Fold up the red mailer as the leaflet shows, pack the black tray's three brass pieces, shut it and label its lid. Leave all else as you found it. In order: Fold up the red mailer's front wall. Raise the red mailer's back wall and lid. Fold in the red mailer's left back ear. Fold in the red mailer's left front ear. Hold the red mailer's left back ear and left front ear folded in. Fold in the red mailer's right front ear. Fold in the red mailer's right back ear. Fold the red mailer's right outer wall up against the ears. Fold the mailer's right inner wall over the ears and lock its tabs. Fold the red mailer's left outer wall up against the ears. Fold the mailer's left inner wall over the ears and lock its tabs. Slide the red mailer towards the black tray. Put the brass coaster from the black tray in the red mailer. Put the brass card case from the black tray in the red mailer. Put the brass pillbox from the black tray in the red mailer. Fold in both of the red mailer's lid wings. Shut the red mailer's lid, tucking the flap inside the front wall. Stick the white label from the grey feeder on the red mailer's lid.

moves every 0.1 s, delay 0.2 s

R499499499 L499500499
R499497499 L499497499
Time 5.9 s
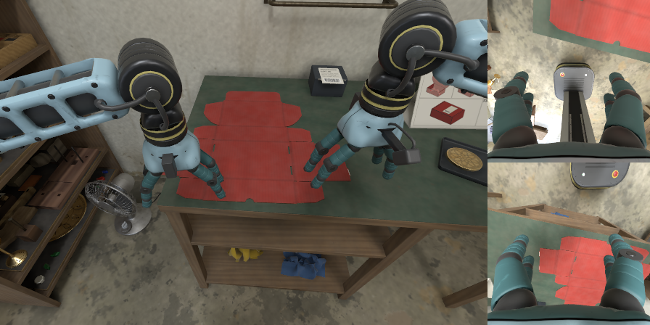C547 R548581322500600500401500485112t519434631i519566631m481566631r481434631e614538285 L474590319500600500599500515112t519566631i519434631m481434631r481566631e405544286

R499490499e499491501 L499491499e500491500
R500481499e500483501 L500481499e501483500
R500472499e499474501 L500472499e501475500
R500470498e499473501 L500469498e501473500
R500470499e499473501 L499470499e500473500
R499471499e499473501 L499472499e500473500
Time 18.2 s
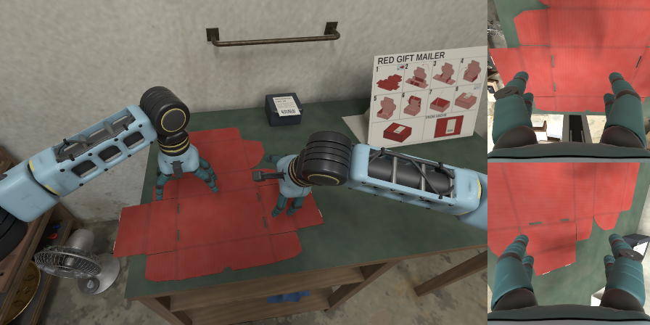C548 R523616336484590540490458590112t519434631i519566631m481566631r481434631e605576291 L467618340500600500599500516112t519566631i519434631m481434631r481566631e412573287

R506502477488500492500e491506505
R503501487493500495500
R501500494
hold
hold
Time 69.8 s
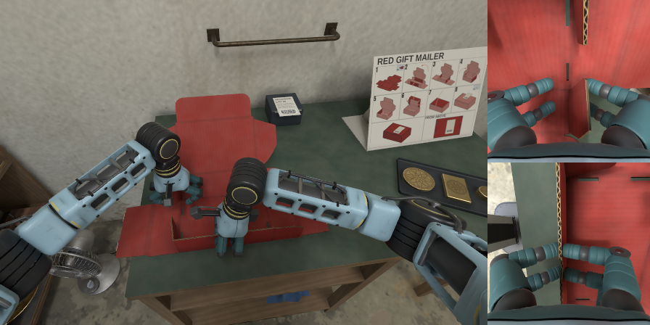C548 R489640316474597495487501599000t519486606i519499603m481499602r481486606e577594298 L458640344500600501401500487034t519524610i519475610m481475610r481525610e415590281

Li500504500m500505500r500495500
Lt500495500i500505500m500505500r500495500
Lt500495500i500505500m500505500r500495500
Lt500495500i500505500m500505500r500495500
Lt500495500i500505500m500505500r500495500
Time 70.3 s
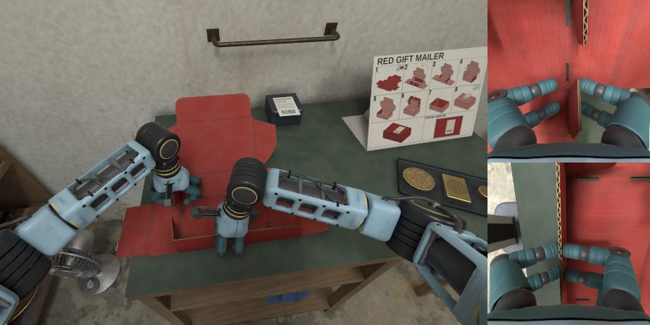C548 R489640316474597495487501599000t519486606i519499603m481499602r481486606e577594298 L458641344500600501401500487022t519517609i519479609m481481609r481519609e415590281

Lt500495500i500505500m500505500r500495500
Lt500495500i500505500m500505500r500495500
Lt500495500i500505500m500505500r500495500
Lt500495500i500505500m500505500r500495500
Lt500495500i500505500m500505500r500495500
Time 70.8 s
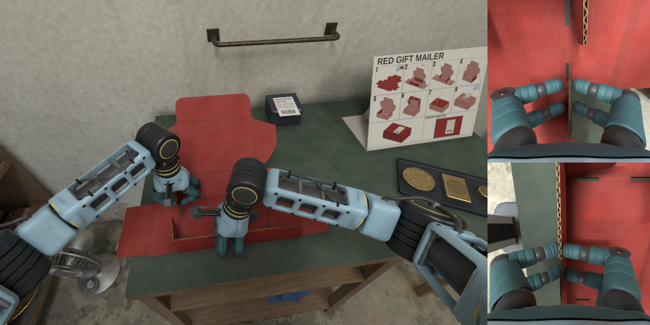C548 R489640316474597495487501599000t519486606i519499603m481499602r481486606e577594298 L458640344500600501401500487007t519510609i519487609m481488609r481512609e415590281

Li500505500m500505500r500495500
Lt500499499i500501500m500501500r500497500
Lt500498497i500503497m500503497r500498498
Lt500496496i500506495m500505495r500496496
Lt500495496i500508494m500507494r500494494
Li500507495
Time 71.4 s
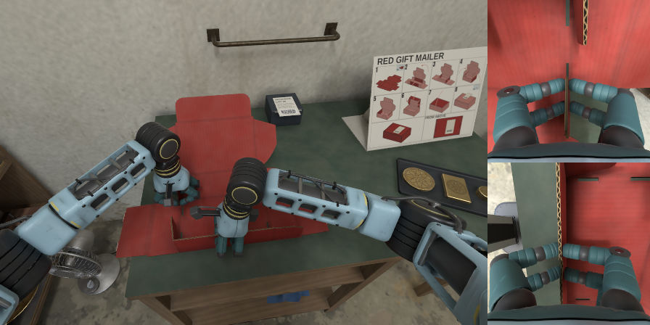C548 R489640316474597495487501599000t519486606i519499603m481499602r481486606e577594298 L458640344500600501401500487000t519506609i519491609m481492609r481508609e415590281

Lr500495496
L501501498
L501505494
L501509491
L502512489
L502514489m500505498r500496498
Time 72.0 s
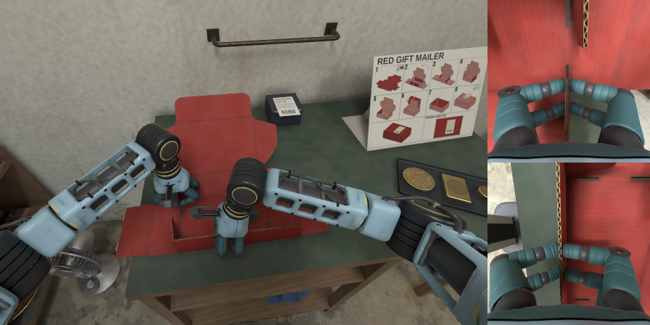C548 R489640316474597495487501599000t519486606i519499603m481499602r481486606e577594298 L458641343500600501401500487000t519506609i519491609m481493607r481507607e414590280

L502517490
L501518492
L501518494r500496500
L501516495
hold
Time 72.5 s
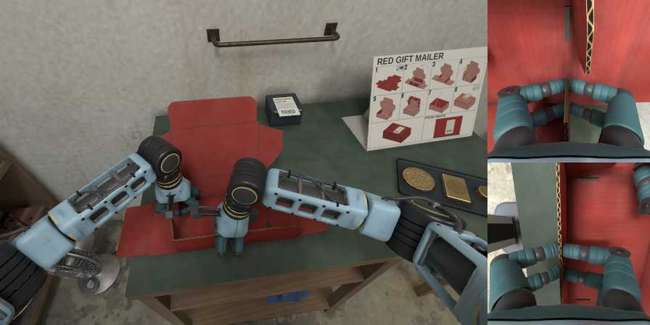C548 R489640316474597495487501599000t519486606i519499603m481499602r481486606e577594298 L458646340500600502401500487000t519506609i519491609m481493606r481507606e413593278

L500507499t500498498i500504497m500502500r500498500
Lt500499500i500500499m500499500r500500499
Lt500502500i500498500m500497500r500502499
Lt500504500i500496500m500496500r500504500
Lt500513500i500490500m500489501r500511501
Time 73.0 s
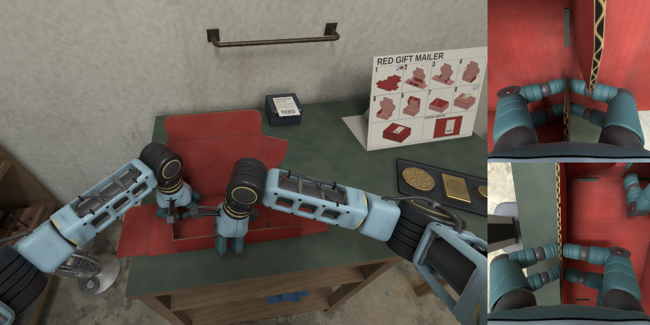C548 R489640316474597495487501599000t519486606i519499603m481499602r481486606e576594298 L458649339500600501401500487000t519506609i519490609m481492607r481508606e413594277

Lt500521501i500481502m500481504r500520505
Lt500521501i500480502m500486503r500515504
Lt500517501i500485502m500491503
Lt500511500i500490502m500497501
Li500491502
